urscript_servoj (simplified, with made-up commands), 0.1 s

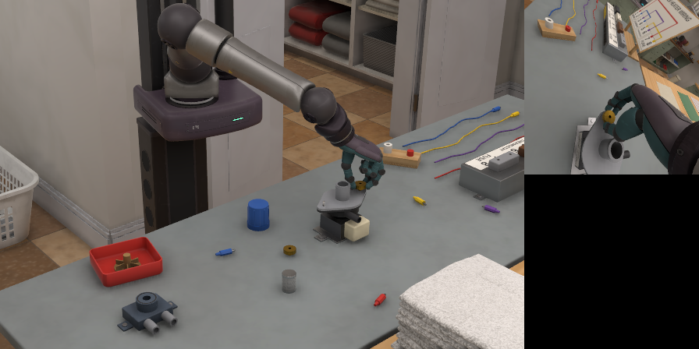R joints 26 58 58 82 -17 44 -60, 591 184 103, 0 -1 -100, 20 98 -1, 19, tips 13 29 124, 24 63 125, 5 63 125, -10 43 56, -22 42 51. Torso joints 728. Base. Camera 2046 -820 1014, -79 41 -45, 46 89 0
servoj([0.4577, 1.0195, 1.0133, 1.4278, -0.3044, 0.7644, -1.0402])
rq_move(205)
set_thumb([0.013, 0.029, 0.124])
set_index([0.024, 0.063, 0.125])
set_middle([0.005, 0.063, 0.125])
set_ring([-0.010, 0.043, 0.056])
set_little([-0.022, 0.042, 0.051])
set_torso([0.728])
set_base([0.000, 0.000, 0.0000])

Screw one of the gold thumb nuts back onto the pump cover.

servoj([0.4194, 0.8672, 0.8757, 1.5786, -0.2646, 0.4855, -0.7159])
rq_move(239)
set_thumb([0.014, 0.028, 0.124])
set_index([0.024, 0.064, 0.125])
set_middle([0.005, 0.064, 0.125])
set_ring([-0.011, 0.042, 0.056])
